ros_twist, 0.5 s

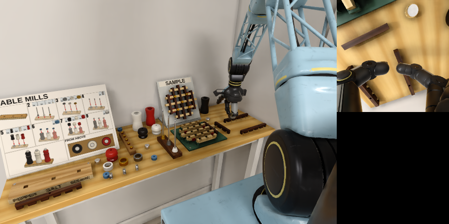R 686 -350 53, 9 -4 -100, 93 -35 10, 13, tips 0 -19 158, 30 124 157, 0 17 160, -30 125 157. Base. Camera -73 313 547, 83 -34 -44, -38 -93 -1

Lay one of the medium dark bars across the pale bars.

twist: {linear: {x: 0.036, y: -0.097, z: -0.026}, angular: {x: -0.01, y: 0.02, z: 0.73}}
gripper: {position: 0.013}
thumb: {thumb_x: 0.000, thumb_y: 0.000, thumb_z: 0.000}
index: {index_x: 0.000, index_y: 0.000, index_z: 0.000}
middle: {middle_x: 0.000, middle_y: 0.000, middle_z: 0.000}
ring: {ring_x: 0.000, ring_y: 0.000, ring_z: 0.000}
cmd_vel: {linear: {x: 0.000, y: 0.000}, angular: {z: 0.000}}
